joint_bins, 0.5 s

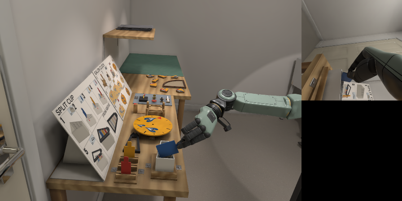R joints -5 -13 104 69 -55 -125, 501 214 129, 72 32 -62, -12 93 34, 0, tips 20 47 149, 22 64 151, 8 52 87, -13 48 77. Torso joints 747. Camera 469 862 567, 21 -89 -40, -97 -25 5

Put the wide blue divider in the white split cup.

125 146 153 84 90 204 0 128 128 128 128 128 128 128 128 123 128 129 124 128
